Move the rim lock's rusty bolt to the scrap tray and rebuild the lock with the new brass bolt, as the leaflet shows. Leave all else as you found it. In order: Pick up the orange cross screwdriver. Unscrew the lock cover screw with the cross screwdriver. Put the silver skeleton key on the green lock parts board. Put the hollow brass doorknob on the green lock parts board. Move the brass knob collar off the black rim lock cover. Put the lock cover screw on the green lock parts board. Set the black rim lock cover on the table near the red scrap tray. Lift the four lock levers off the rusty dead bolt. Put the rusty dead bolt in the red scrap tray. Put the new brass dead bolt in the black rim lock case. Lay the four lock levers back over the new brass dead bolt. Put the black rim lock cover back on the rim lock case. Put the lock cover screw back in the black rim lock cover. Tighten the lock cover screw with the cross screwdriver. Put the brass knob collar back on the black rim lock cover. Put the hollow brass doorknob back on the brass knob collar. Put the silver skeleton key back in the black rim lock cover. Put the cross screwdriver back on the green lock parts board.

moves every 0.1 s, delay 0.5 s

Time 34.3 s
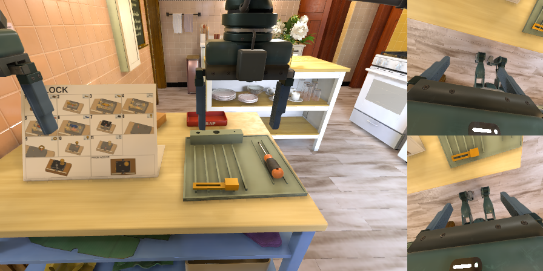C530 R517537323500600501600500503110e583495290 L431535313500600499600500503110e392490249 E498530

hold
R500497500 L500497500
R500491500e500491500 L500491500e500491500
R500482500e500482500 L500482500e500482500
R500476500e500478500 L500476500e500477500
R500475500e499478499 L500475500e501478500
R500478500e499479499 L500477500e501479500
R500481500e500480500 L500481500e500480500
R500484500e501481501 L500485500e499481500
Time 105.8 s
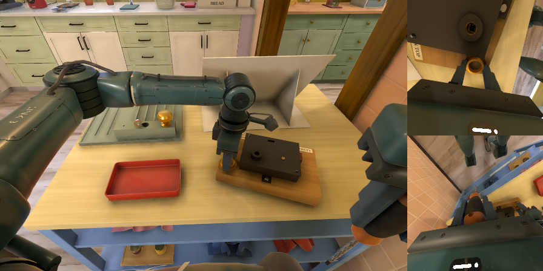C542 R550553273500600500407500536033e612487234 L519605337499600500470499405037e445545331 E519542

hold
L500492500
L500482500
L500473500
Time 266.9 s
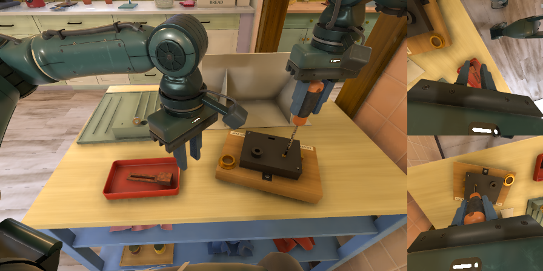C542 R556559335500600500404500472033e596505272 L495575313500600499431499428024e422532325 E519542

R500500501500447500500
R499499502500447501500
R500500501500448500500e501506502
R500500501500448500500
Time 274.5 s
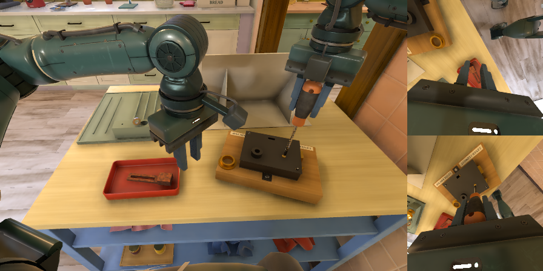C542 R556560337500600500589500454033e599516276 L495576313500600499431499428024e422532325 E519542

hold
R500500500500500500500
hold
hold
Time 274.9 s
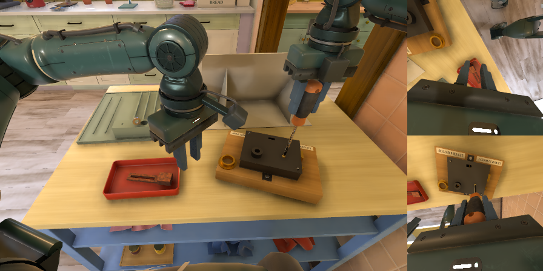C542 R555559337500600500598500518033e598517277 L495575313500600499431499428024e422532325 E519542

R500502500
R500504500
R500506500
R500506500500503500500
R501507500500522500500
R502507500500542500500
R502506500500551500500
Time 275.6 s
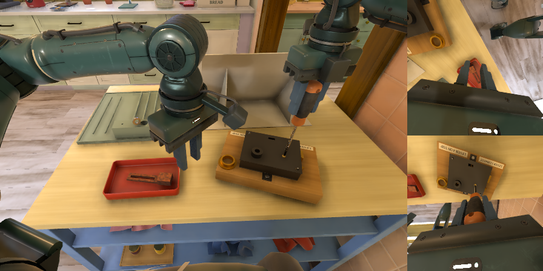C542 R555560337500600500598500519033e598518277 L495575313500600499431499428024e422532325 E519542

R502506500499554500500
R502506500499554500500
R502506499500554500500e501493497
R501506498500554499500
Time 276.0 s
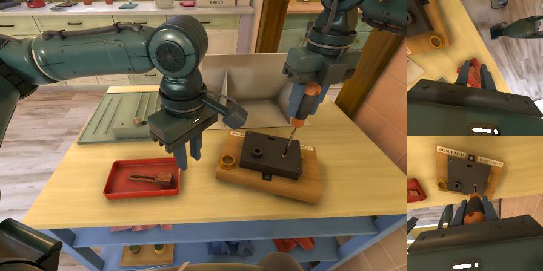C542 R555561337500600500600500497033e599517277 L495575313500600500431500428024e422532326 E519542

R501506499499554499500
R501506499499554500500
R501506498499553500500
R500506498499554499500
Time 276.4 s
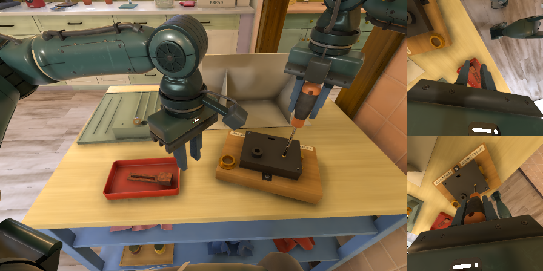C542 R556561337499600500568501426033e599515276 L495575313500600499431500428024e422532326 E519542

R500506499499555499500e497492498
R500506499499554499500e497491498
R500506499499553499500e497492498
R499505499499554499500
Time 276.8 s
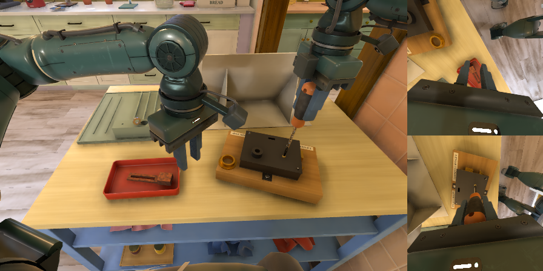C542 R556561336499600501494501400033e599512275 L495575313500600499431500428024e422532326 E519542

R499505499499555500500
R499505499499554500500
R499505499499553500500
R499505500499555500500
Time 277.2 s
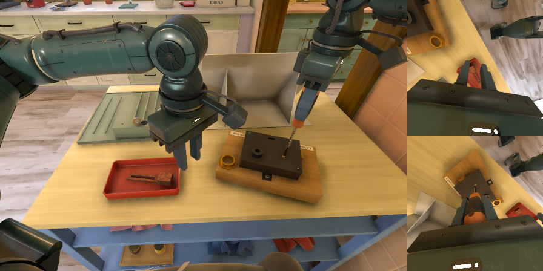C542 R556561336499600501424500435033e598508274 L495575313500600500431500428024e422532326 E519542

R499505500498553500500e492490499
R500505500499540500500
R500500500500486500500
hold
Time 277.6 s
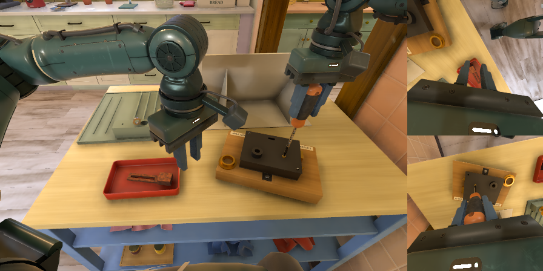C542 R555561335500600501400499509033e597505273 L495576313500600499431500428024e422532326 E519542

hold
hold
hold
R500493500
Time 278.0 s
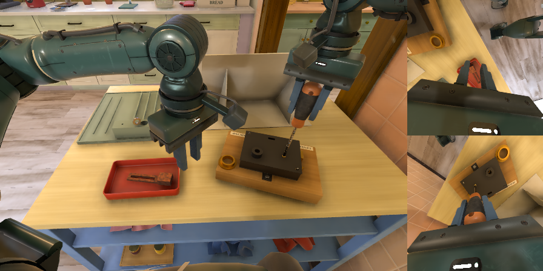C542 R555561336500600501421499562033e595503272 L495576313500600499431500428024e422532326 E519542

R500485500
R500472497
R499463492501498499500
R498480481500492499500
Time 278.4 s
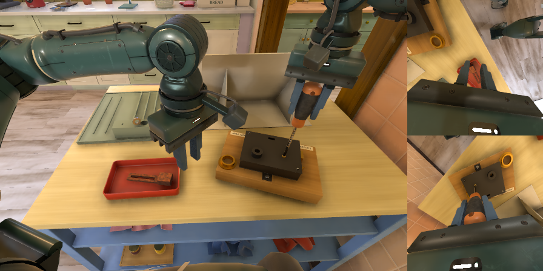C542 R555561335500600501410499544033e595503272 L495575313500600499431500428024e422532325 E519542

R498491471499484500500
R498497460499479500500
R496500452499476500500
R496502450499474500500
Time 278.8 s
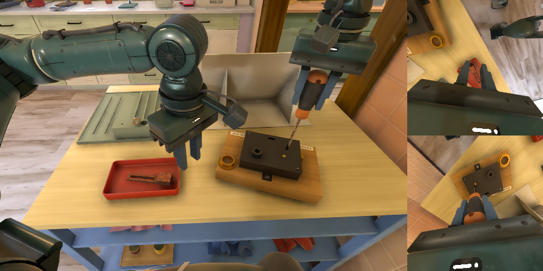C542 R555551334500600502410499543033e595500270 L495575313500600500431500428024e422532326 E519542

R496503449499474500500 L501501501500500500530
R496502448499474501500 L505503505500497500500
R495502447499474500500 L510505511500494500500
R496502449499475500500e515502479 L518509519500490500500
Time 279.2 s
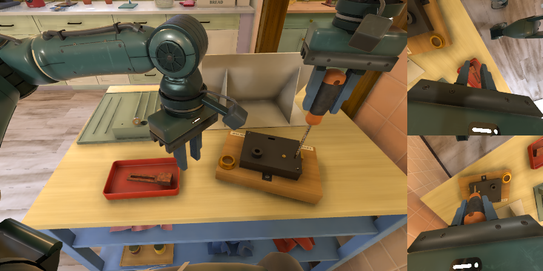C542 R553549318500600501401500515033e603497262 L495576313500600499431499428024e422532325 E519542

R496502452499476500500e513502481 L524513525500487500500
R497502458499479500500e511502484 L528515529500484500500
R497502465499482500500e508502488 L530516532500482500500
R498501476499487500500e505502492 L530516532501482500500
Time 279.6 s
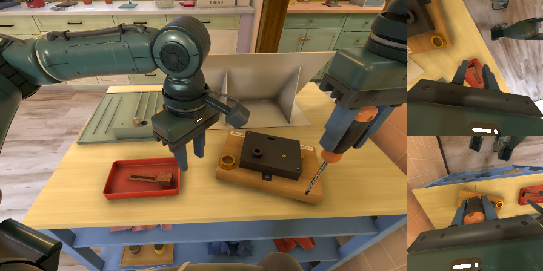C542 R552550295500600501403500476033e612499252 L497577316500600499434500425043e423533326 E519542

R499501484499492500500e503501495 L528518529501482500500
R499500491 L520521521501488499500
R499500498 L510522512
L504519505
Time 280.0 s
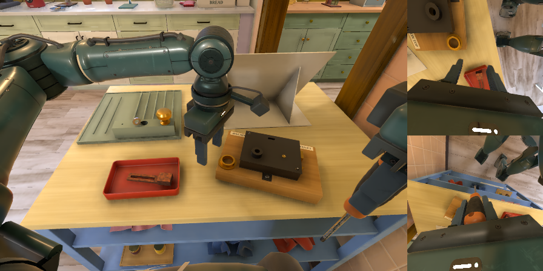C542 R550551277500600501416501446033e617500244 L509583328499600499454499411054e434535329 E519542

L502514501500500500500
L501507500
hold
hold
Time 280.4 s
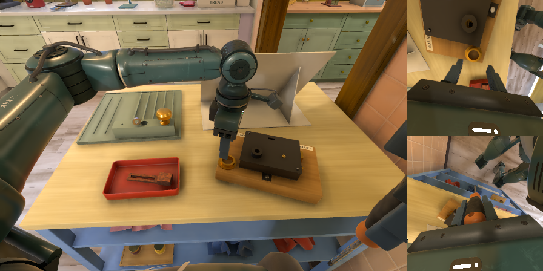C542 R550551272500600501420501440033e618500243 L517592337500600500470500405054e443539331 E519542

hold
hold
hold
hold
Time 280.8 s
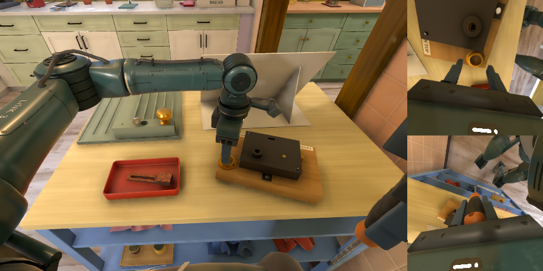C542 R550551273500600501420501440033e618500243 L518596338500600500470500405054e443541331 E519542

Re501495502 L501505499e500498500
L502510498
L501513499
L500514500
L500511500
L500509500
L501505500
hold
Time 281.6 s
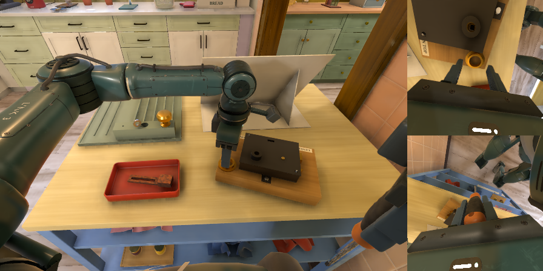C542 R550553273501600501420501440033e618501243 L518601337499600500470500405054e444544331 E519542

L500500500
L499500500500500500460
L500500500500500500460
L500500500500500500460
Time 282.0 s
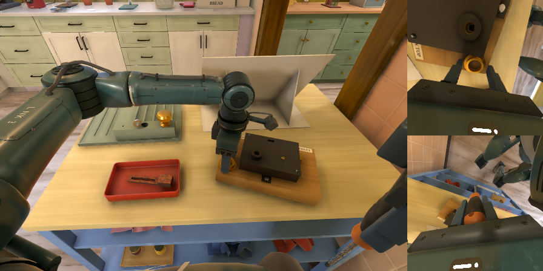C542 R550553273500600501420501440033e618501243 L518605337499600500470500405054e444546331 E519542

L500500500500500500460
L500500500500500500490
L500500500500500500490
L500500500500500500490
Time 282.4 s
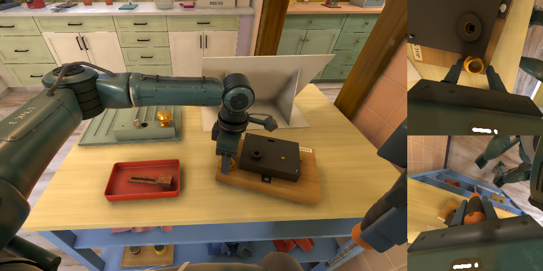C542 R550553273500600501420501440033e618501243 L518605337500600500470500405047e444546331 E519542

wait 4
L500492500
L500481500
L501469500
L504462500
L520470500
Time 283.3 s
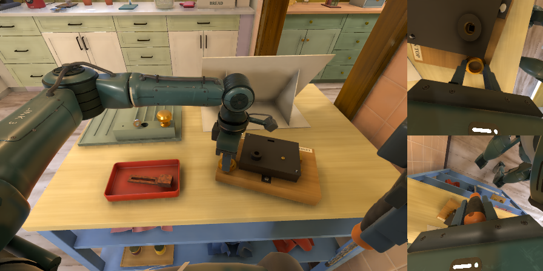C542 R550553273500600501420501440033e618501243 L518605337500600500470500405037e444546331 E519542

L536485500
L539496501500500500500e539495499
L533501501e532496497
L520506500
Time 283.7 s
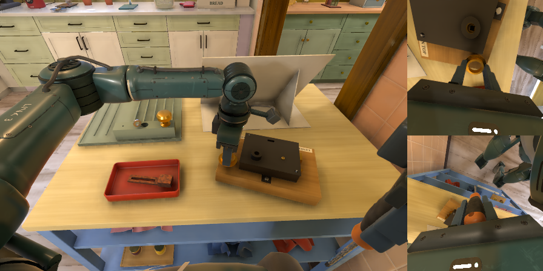C542 R550553273500600501420501440033e618501243 L519595337500600500470500405037e445540331 E519542

L509509500
hold
L500502500
L500500500
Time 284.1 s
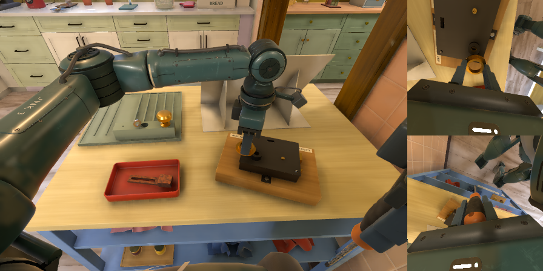C542 R550554273501600500420501440033e618501243 L532590337499600500470499405037e460539330 E519542

hold
hold
hold
hold
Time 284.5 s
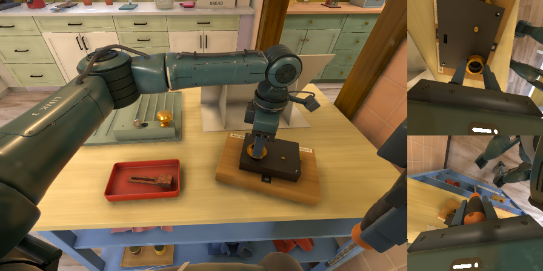C542 R550553273500600501420501440033e618501243 L536592338500600500470500405037e462539330 E519542

L500501499
L501503499500499501500
L501505499
L501505499
L500505500
L500505500
L500506500
L500500500
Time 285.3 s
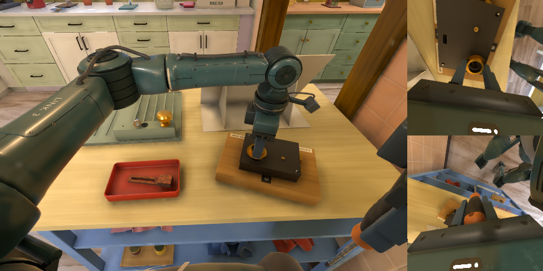C542 R550553273500600501420501440033e618501243 L537593337499600500470500404037e463540330 E519542

hold
hold
hold
hold
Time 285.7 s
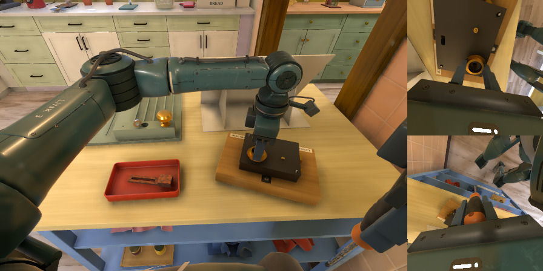C542 R550553273501600501420501440033e618501244 L537595337499600500471500404037e463540330 E519542

hold
L500500500
L500501499
hold
L501501500
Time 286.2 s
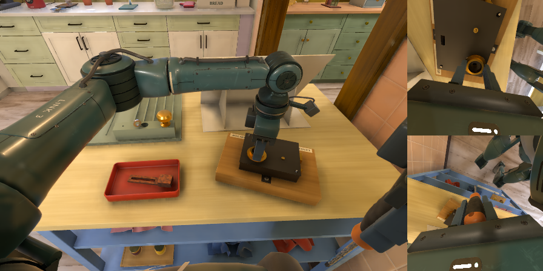C542 R550553273500600501420501440033e618501243 L537595337499600500471500404037e463540330 E519542

hold
L500501501
hold
L499501501
hold
L499501500
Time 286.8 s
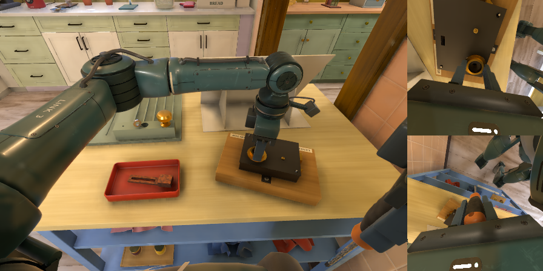C542 R550553273500600501420501440033e618501243 L537595337499600500470500404037e463540330 E519542

hold
L500499499
hold
L500500499
L500500500
hold
